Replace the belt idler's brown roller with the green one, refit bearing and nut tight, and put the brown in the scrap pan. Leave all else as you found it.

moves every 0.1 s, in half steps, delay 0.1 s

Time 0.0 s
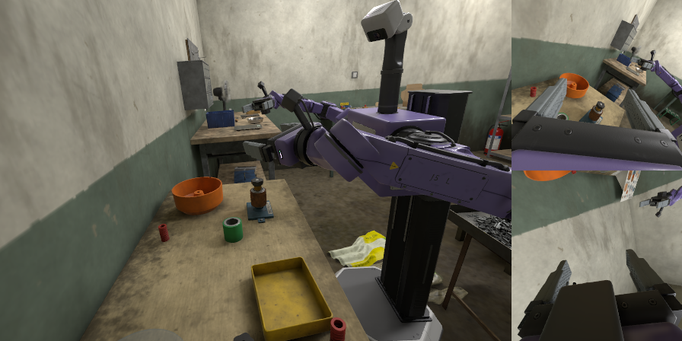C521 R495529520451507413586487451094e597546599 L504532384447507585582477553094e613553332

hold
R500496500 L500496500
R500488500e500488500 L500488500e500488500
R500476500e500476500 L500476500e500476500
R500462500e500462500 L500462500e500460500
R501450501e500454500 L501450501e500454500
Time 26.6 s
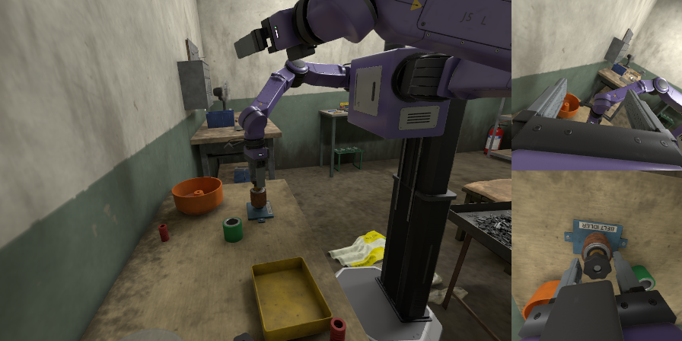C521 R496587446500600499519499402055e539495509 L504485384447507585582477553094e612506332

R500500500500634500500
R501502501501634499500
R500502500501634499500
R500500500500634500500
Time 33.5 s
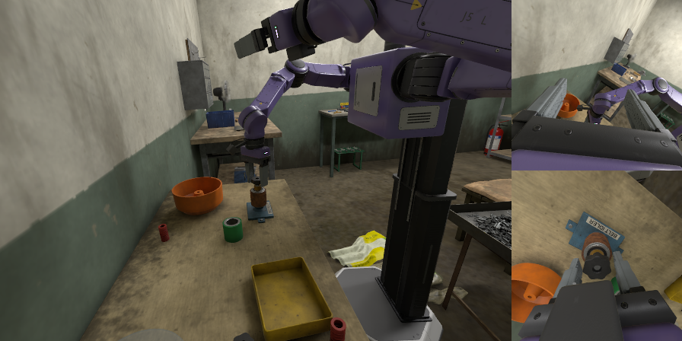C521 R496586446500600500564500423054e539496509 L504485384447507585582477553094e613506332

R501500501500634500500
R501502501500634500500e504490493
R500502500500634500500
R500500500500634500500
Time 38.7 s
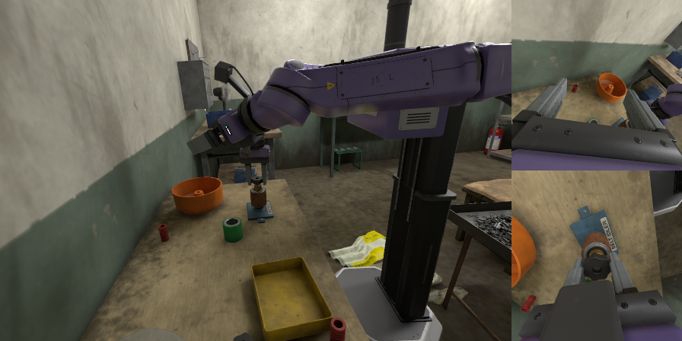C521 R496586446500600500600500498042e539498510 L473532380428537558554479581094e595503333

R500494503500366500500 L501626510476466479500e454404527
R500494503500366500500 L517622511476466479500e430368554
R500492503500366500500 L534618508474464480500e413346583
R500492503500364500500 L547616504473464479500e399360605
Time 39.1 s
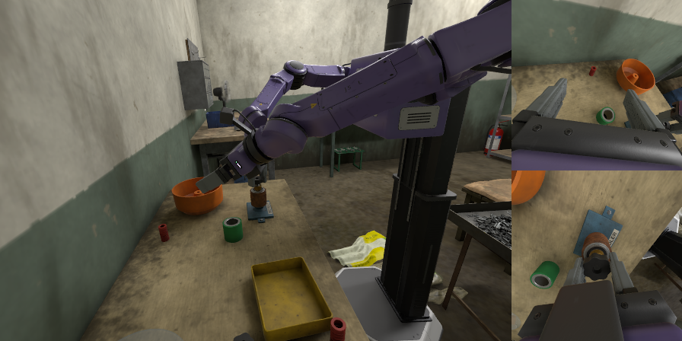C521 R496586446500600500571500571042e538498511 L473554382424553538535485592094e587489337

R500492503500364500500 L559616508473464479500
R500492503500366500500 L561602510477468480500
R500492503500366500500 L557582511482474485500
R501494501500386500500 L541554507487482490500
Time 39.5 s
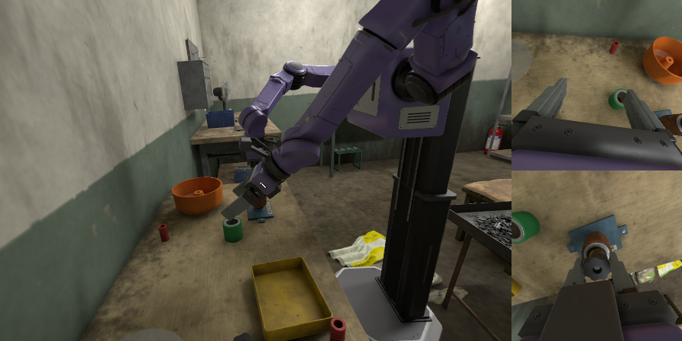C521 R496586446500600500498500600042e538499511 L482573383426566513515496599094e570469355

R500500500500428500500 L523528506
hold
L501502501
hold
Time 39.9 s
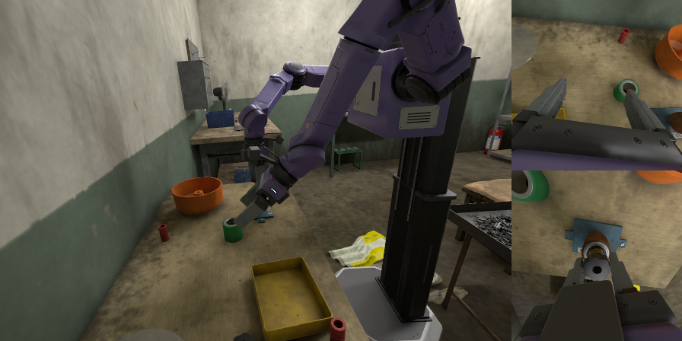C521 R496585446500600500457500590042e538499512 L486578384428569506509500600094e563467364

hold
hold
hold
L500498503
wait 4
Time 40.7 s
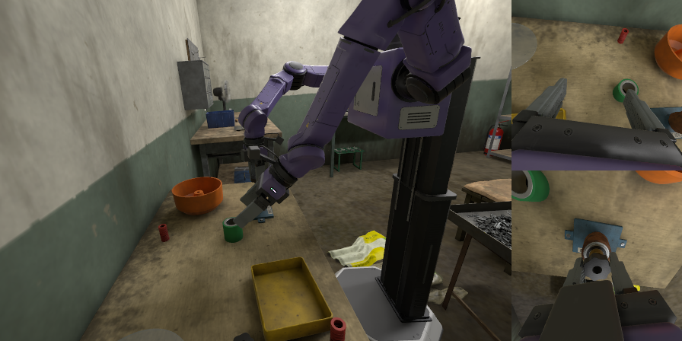C521 R496585446500600500458500591042e538499512 L486578384428569506509500600094e563467364

R501478501e501482499 L506504523500504500494
R501460504500502500500e503468503 L514508548500506500500
R500444520500510500500 L527512580500510500500
R500446542500518500500 L535514602500512500500e465494553
R499462575500524500500 L540516616500516500500e461498562
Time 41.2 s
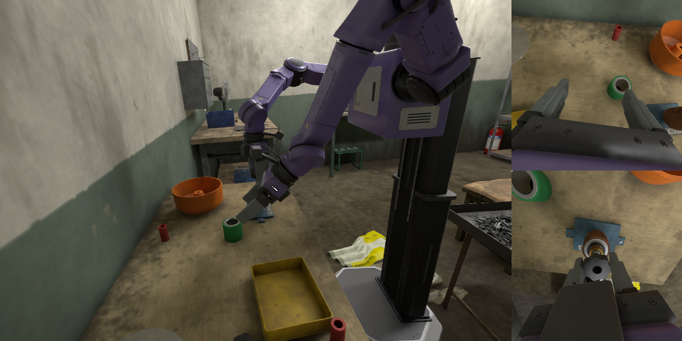C521 R496580447500600500459500591042e538494513 L488580390428569509512500599088e561467367

R499480603500524500500 L542518623500516500500
R501496622500522497500 L542518623500516500500
R501500627500522497500 L542518623500516500500
R502500626501522499500 L543518621500516500500e462512575
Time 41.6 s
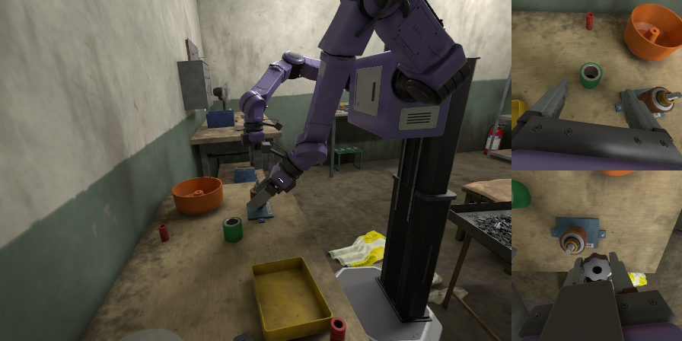C521 R496575465500600500474500596042e539487532 L495583414429569516522500598088e552467381

R501500624501522499500 L543520621500518500500e464514582
R502500626501522499500 L535524619500518500500e465522584
R501500627500522500500 L522532614500516500500e467532577
R501500622500520500500 L494546592e465548564
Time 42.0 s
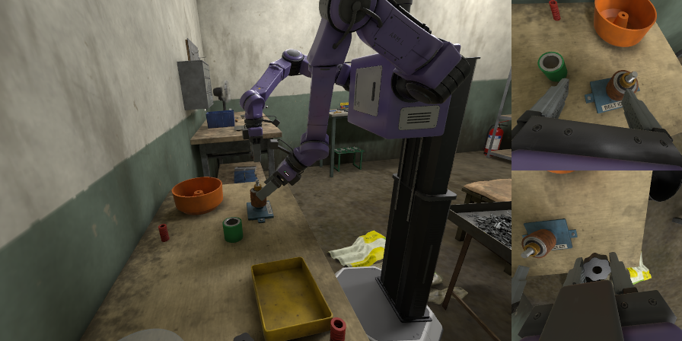C521 R496575484500600500485500599042e542484545 L502586432431569522530500595088e547469392

R501500613500518500500 L468556567501506499500e466560548
R501500591501516499500 L452560540
R499500566501512499500 L449554526
R500500537 L456546516
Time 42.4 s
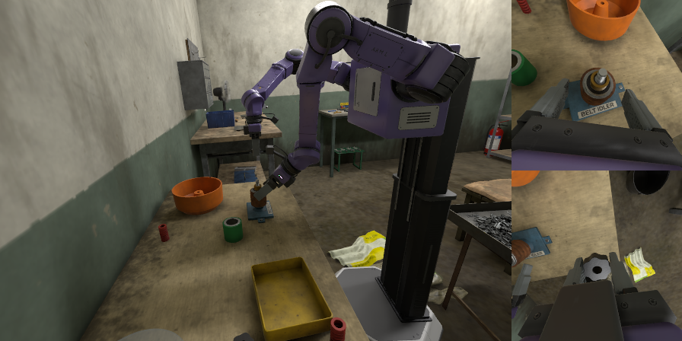C521 R496575504500600499497501600042e548483559 L498595446432569525535500594088e541479402

L463534512
L479522507
hold
hold
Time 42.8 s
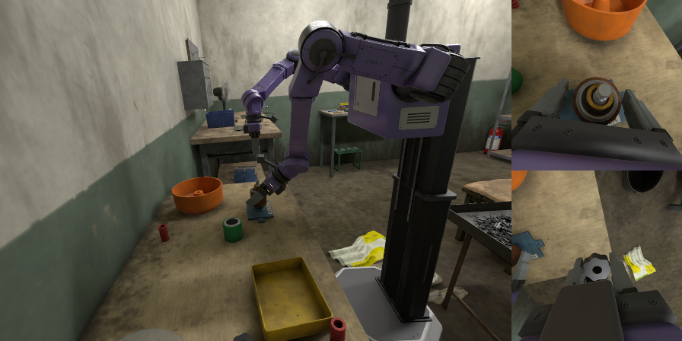C521 R496575509500600500499500600042e549483562 L491602448432569525535500594088e538487404

hold
hold
hold
L500500497
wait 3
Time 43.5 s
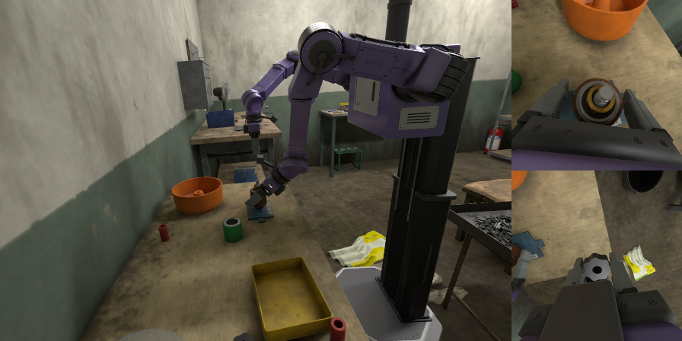C521 R496575509500600500499500600042e549483562 L491602448432569526535500594088e538487403

L501500499
L501498499500500500460
L501498499500500500460
L501498499500500500460
L501500499500500500460
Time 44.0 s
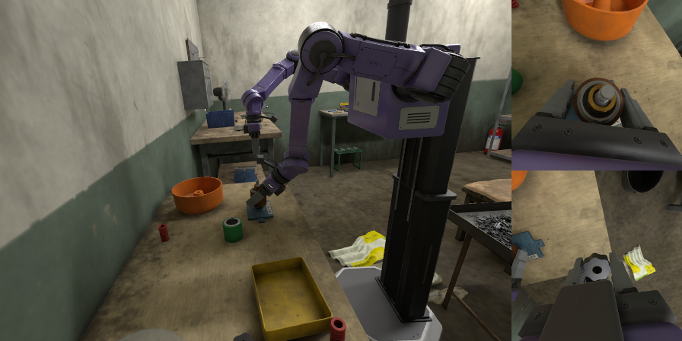C521 R496575509500600500499500600042e549483562 L491602448432569526535500594062e538487403

L500496500500500500490
L500480500500500500490
L500456500500500500490e514458500
L500424500e525430497
L501398499e540410494
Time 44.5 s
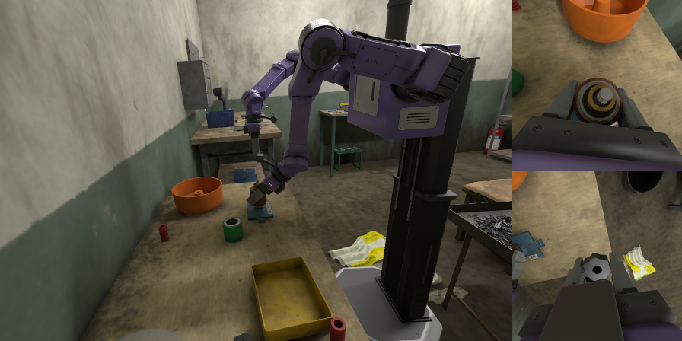C521 R496576509501600500499500600042e549483562 L491600448432569526535500594062e539484403

L501380499e552398487
L504378493500498500500e562398488
L511402460500490500500
L522436421500480500500
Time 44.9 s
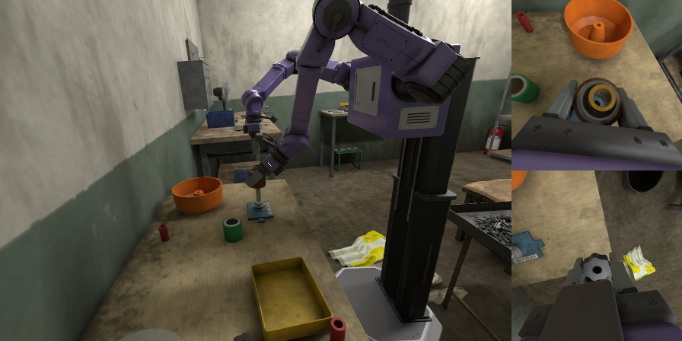C521 R496575509501600500499500600042e549483562 L491581447432569525535500594062e547468401

L532472385500472500500
L536494367500466500500e528480440
L539504361500466500500e525490443
L540508360499464501500e524494445
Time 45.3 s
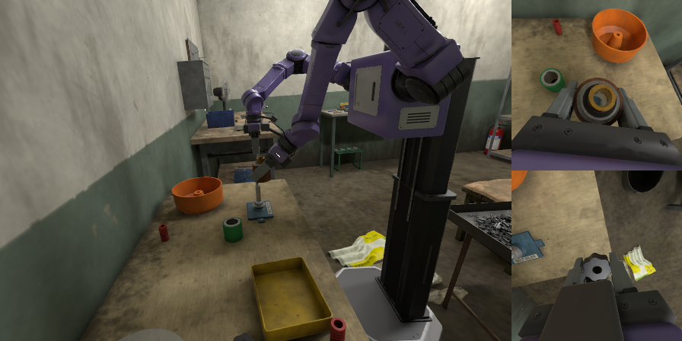C521 R496575509500600500499500600042e549483562 L497573428429569514519500598062e555459390

L542512361499464501500e521500442
L542522364499462501500e512510445
L536548378500466500500e490536451
L530578398500474500500e466564458
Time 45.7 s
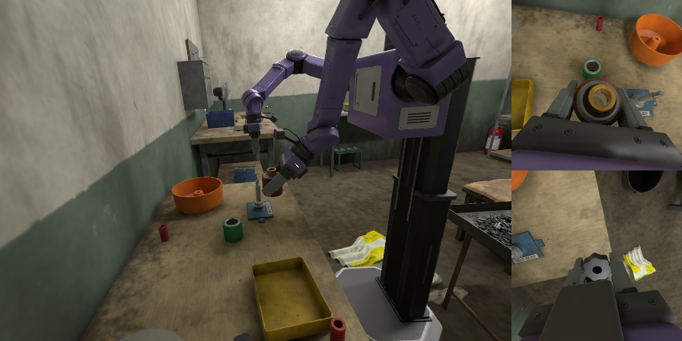C521 R496575509500600500499500600042e549483562 L503575407427569501501500600062e558459382

L521606433500484500500e445594471
L512616462e436608485
L506604486
L504580496
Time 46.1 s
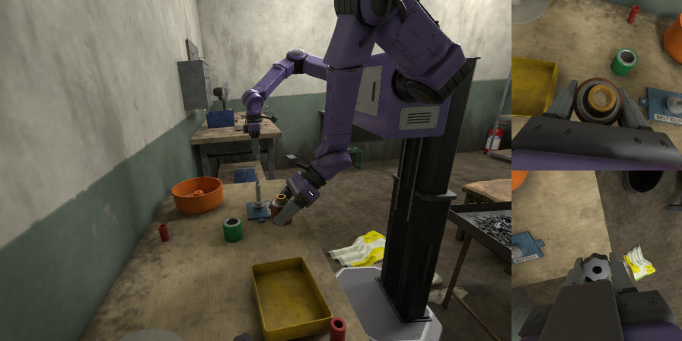C521 R496575509500600500499500600042e549483562 L507594393428569492488500599062e548477376

L504546501
hold
hold
hold
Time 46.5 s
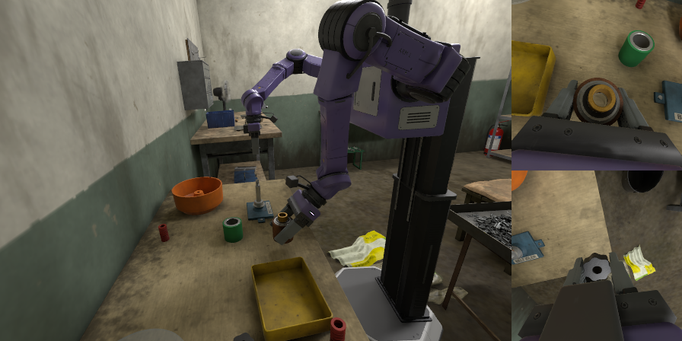C521 R496575509500600500499500600042e549483562 L507602393428569492488500599062e545483376

hold
L500516500
L500534500
L500544500
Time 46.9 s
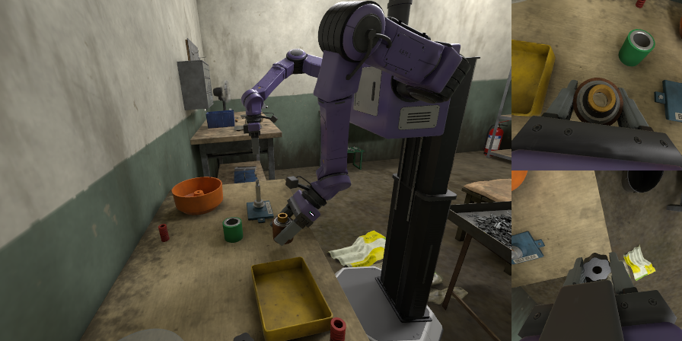C521 R496575509500600500499500600042e549483562 L507604393428569492488500599062e545484376

L500538500
L501522501
hold
hold
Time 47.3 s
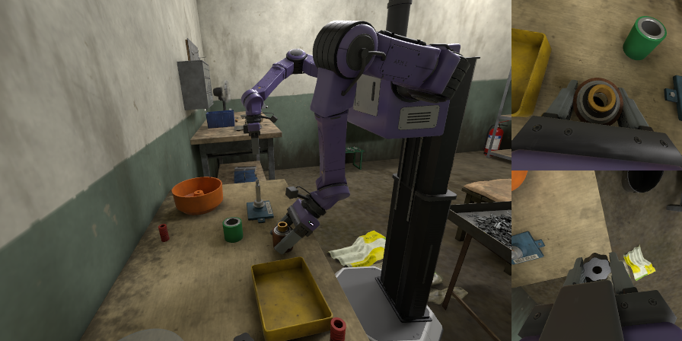C521 R496575509500600500499500600042e549483562 L507610393428569492488500599062e543491376

L503500500
hold
L501502499500500500518
L501500499
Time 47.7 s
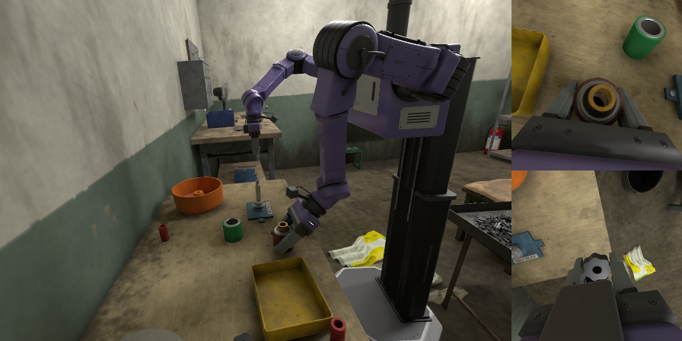C521 R496575509500600500499500600042e549483562 L507610393428569492489500599079e543491376

L500494500e500492506
L506474500e506472506
L511450503500500500508
L511420508
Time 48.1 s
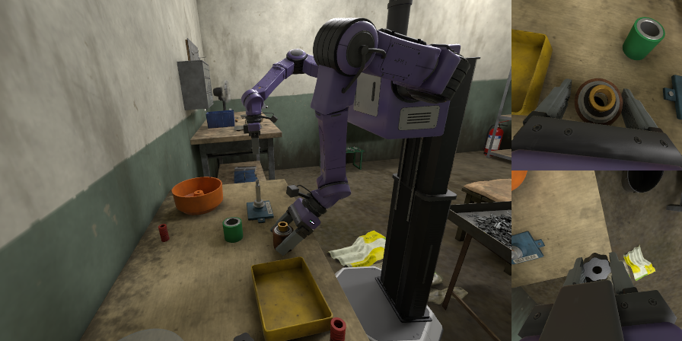C521 R496576509501600500499500600042e549483562 L508606393428569492489500599088e544487377

L503406517500502500500
L469424534500508500500e527428513
L432456551500514503500e507464524
L404486560499518504500e487498533
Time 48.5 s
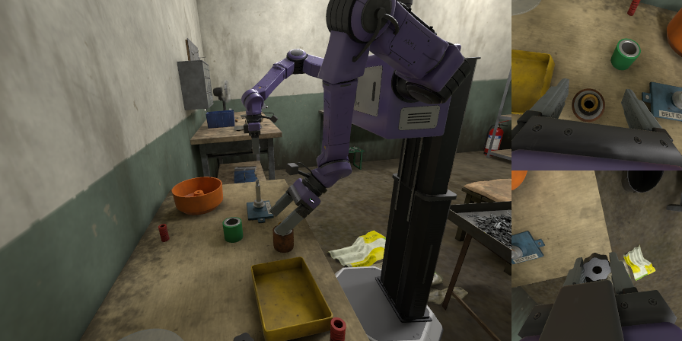C521 R496575509500600500499500600042e549483562 L507593397427569494491500600088e548476376

L400502559499518504500e479516530
L417506550500514503500e480518526
L438506537501510501500e485516518
L466504523501506501500
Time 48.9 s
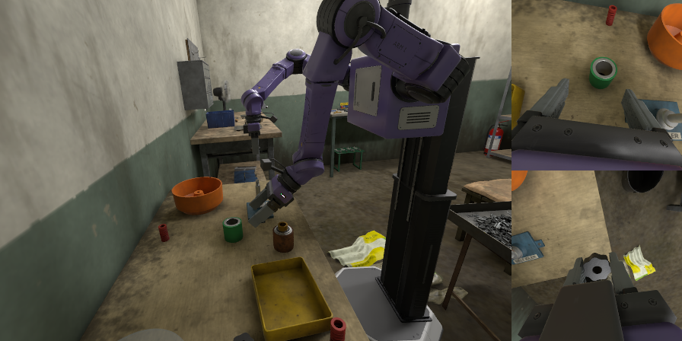C521 R496576509501600500499500600042e549483562 L490594406426567500501500600088e546477382

hold
hold
hold
L484514499
L467530499
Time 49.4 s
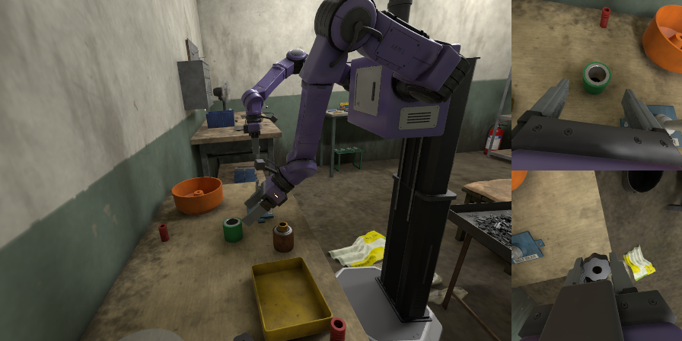C521 R496575509500600500499500600042e549483562 L487594408425567502503500600088e544479383

L448548499
L438558500
L439558502
L446550500e480558517
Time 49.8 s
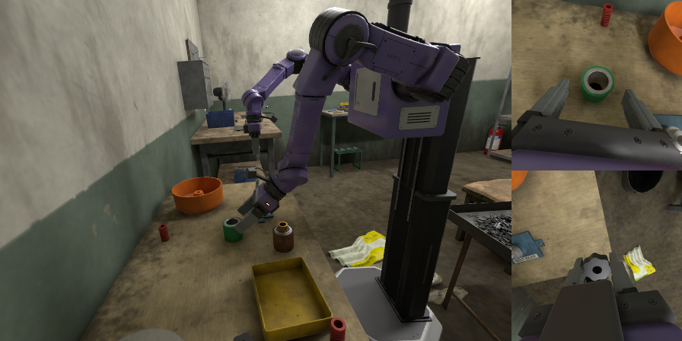C521 R496575509500600500499500600042e549483562 L480601408425567502503500600088e541486384

L459540502e486544517
L469530500
L482518502
hold
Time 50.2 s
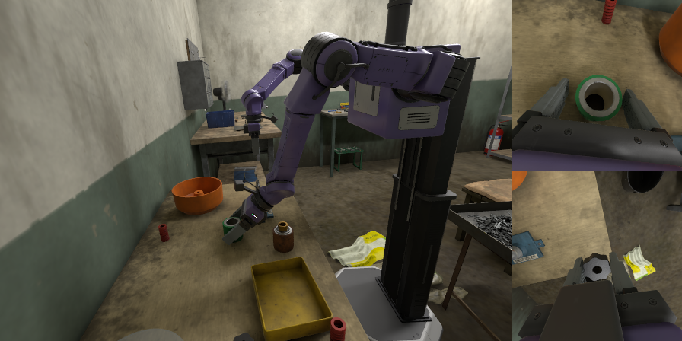C521 R496575509500600500499500600042e549483562 L471609408426567502503500600088e538495387

hold
hold
L500500500500500500460
L500500500500500500460
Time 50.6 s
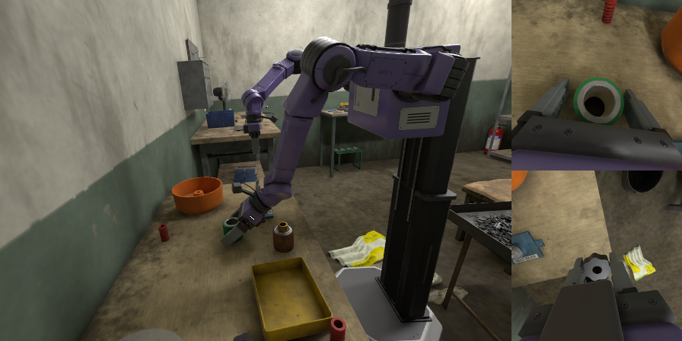C521 R496575509500600500499500600042e549483562 L470610408425567502503500600086e538496387

L500500500500500500460
L500500500500500500490
L500500500500500500490
L500500500500500500490
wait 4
L501476501
L503450503
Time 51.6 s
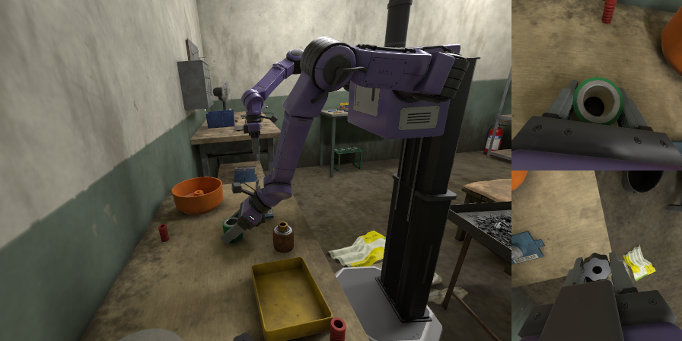C521 R496575509500600500499500600042e549483562 L470610408426567502503500600061e538496387

L503414506
L509392511e527404504
L511374520e537388514
L517370531500502500500e544386524
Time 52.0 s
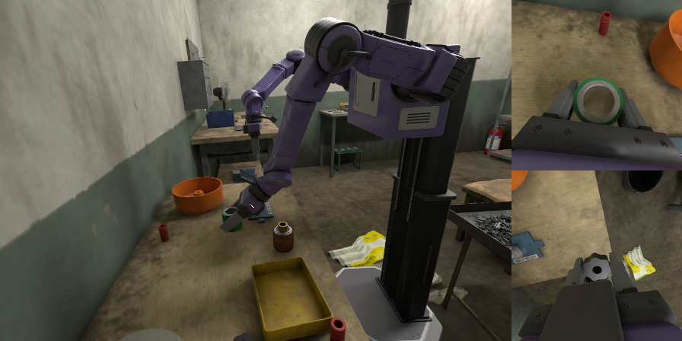C521 R496576509501600500499500600042e549483562 L471598409426567502503500600061e541486386

L529386556500510500500
L542410580500518500500
L556446606500528500500
L563474618500532500500e514472537
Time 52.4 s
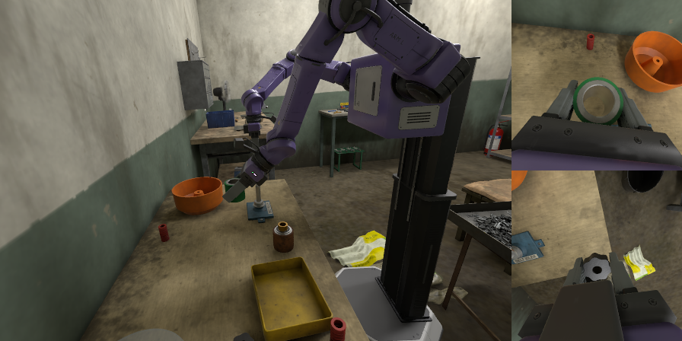C521 R496575509501600500499500600042e549483562 L475578417426567506507500600061e548468390

L566494624500534500500e503488542
L563500618500532500500e497494545
L553500600500526500500e496498535
L541500575500520500500e497500528
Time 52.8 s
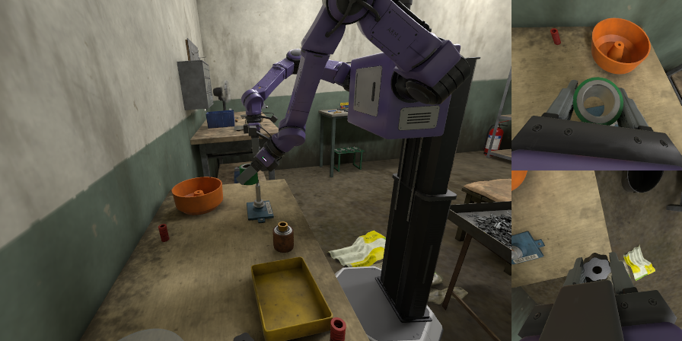C521 R496575509501600500499500600042e549483562 L487575441428567521528500596061e549464399

L526502542500512500500
hold
hold
L500498500
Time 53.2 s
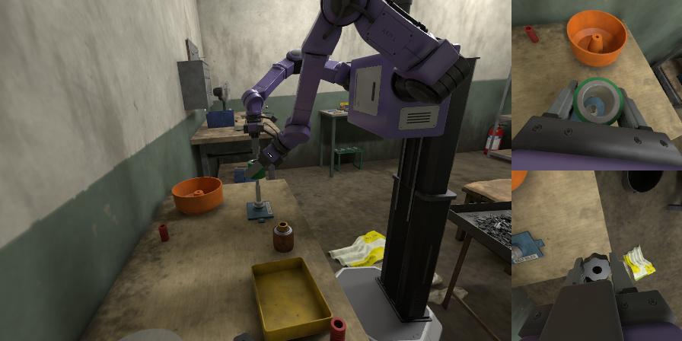C521 R496575509500600500499500600042e549483562 L491575448430567526535500594061e549464401

hold
L500502500
L500522500
L500546500
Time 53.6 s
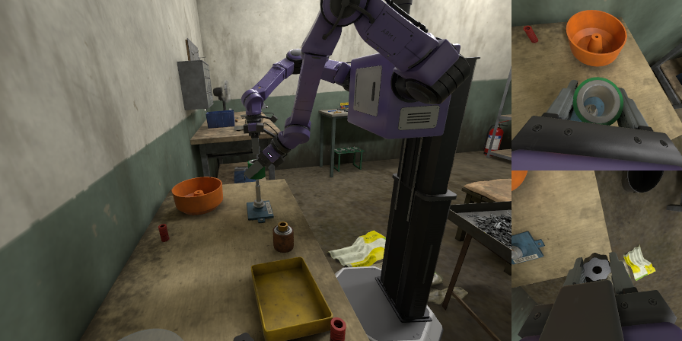C521 R496575509500600500499500600042e549483562 L491576448430567526535500594061e549465401

L500570500
L500586500e458576512
L501588499e460576512
L503582500e468572513
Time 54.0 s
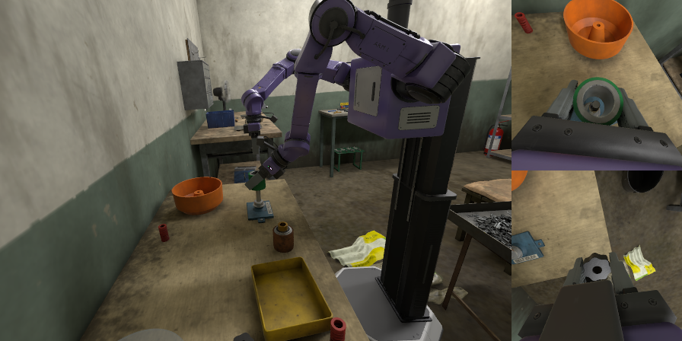C521 R496575509500600500499500600042e549483562 L491588448430567526535500594061e544473402

L503564500e477558509
L503548500e484544507
L501534499e490532504
L501526499e492526503
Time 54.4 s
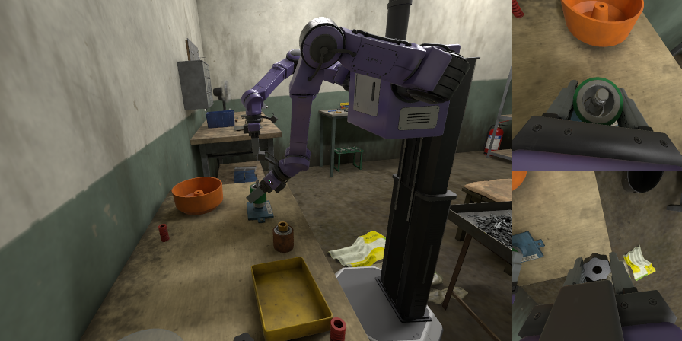C521 R496575509500600500499500600042e549483562 L491600448430567526535500594061e538486404

L500516500e496514501
Le497508500
hold
hold
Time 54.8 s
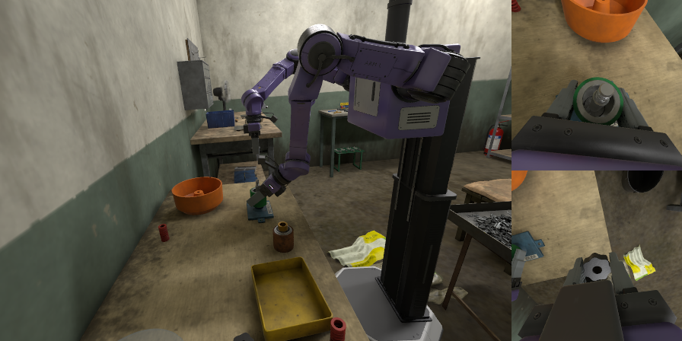C521 R496575509500600500499500600042e549483562 L491602448430567526535500594061e538488404

hold
L500500500500500500521
L501496499
L506476497
L513448496e517450491
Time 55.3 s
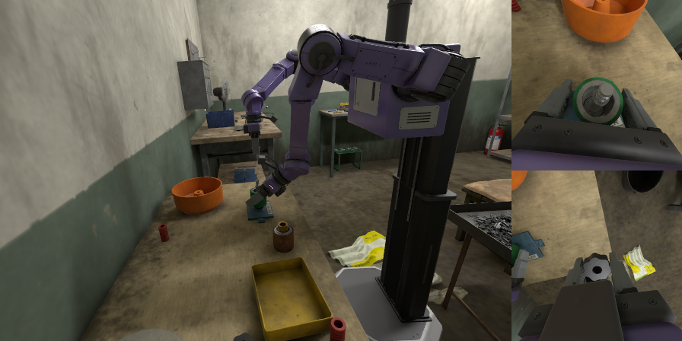C521 R496575509500600500499500600042e549483562 L491602448430567526535500594083e538488404

L521418493e530420487
L527396490e544402481
L531386480e556394471
L534390466e566398459
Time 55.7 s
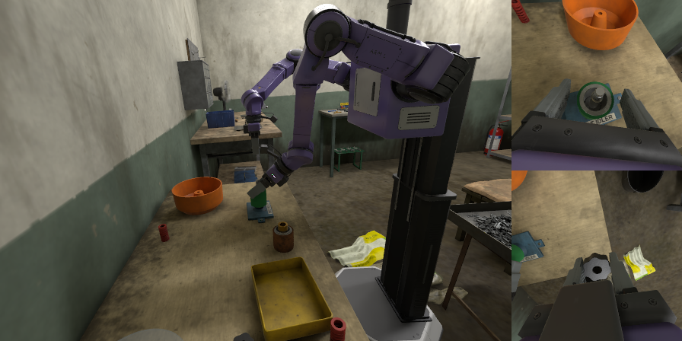C521 R496575509501600500499500600042e549483562 L494590447430567526535500594082e542476402

L536418438e562422437
L538448408e555450413
L537478388e547476395
L537494380500500500470e547492389
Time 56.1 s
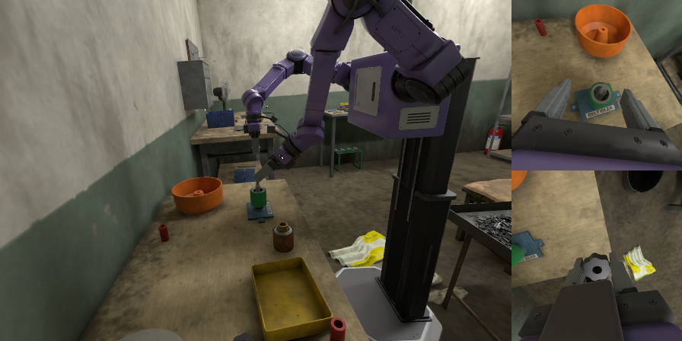C521 R496575509500600500499500600042e549483562 L500575438430567526535501594082e553461392

L537510382500498500500e543506394
L536518389501494499500e539514409
L530526404500480497500e521516442
L524530416500468497500e503514477
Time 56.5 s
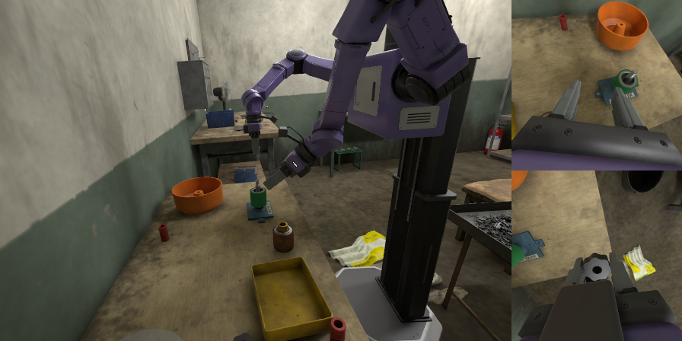C521 R496575509500600500499500600042e549483562 L507575415430567525533500594052e562462371

L518534428497458497500e483518500
L515538433499456499500e473522507
L515538436497456497500
L517540440500458497500
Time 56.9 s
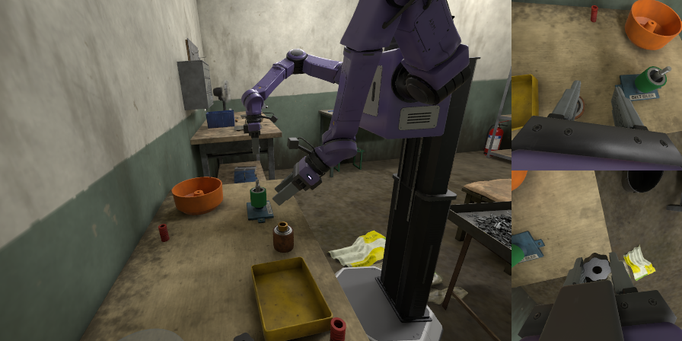C521 R496575509500600500499500600042e549483562 L511581403427568508510500599052e558466370

L515532450500466497500
L511524463500474497500
L507514479499486499500
L503506491
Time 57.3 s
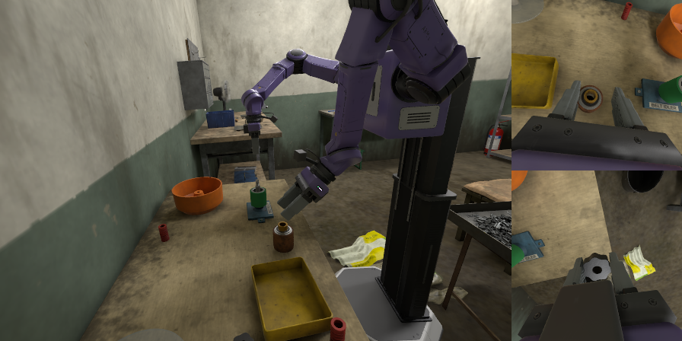C521 R496575509500600500499500600042e549483562 L513586395428569494492500600052e556469370

hold
hold
hold
L489518500
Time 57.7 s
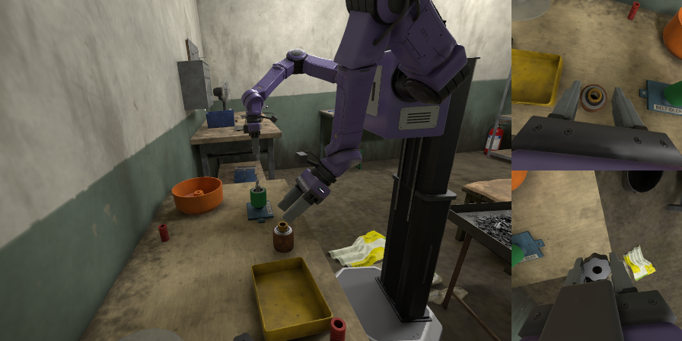C521 R496575509500600500499500600042e549483562 L513587394428569492489500599052e555470370

L480534500
L479546499
L487544499e473540507
L496530499
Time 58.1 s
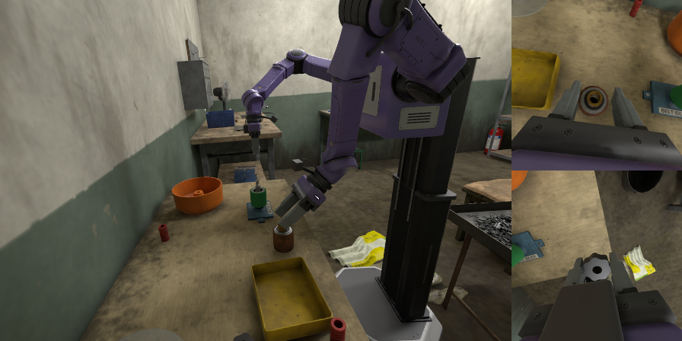C521 R496575509500600500499500600042e549483562 L510594393428569492489500599052e551476370

hold
hold
hold
L500500500500500500460
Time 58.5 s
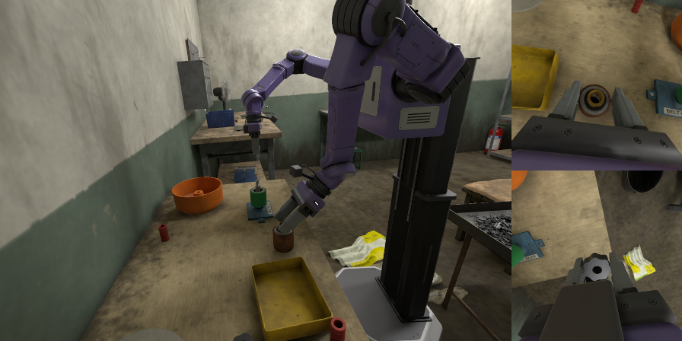C521 R496575509500600500499500600042e549483562 L510596394428569492489500599052e550478371

L500500500500500500460
L500500500500500500460
L500500500500500500490
L501500501500500500490
L501500501500500500490
hold
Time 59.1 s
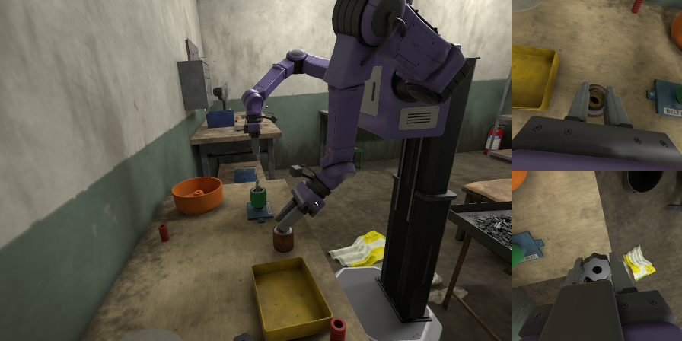C521 R496575509500600500499500600042e549483562 L510596394428569492489500599027e550478371

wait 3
L499476501
L497450506
L493416516
L493396530e555408518
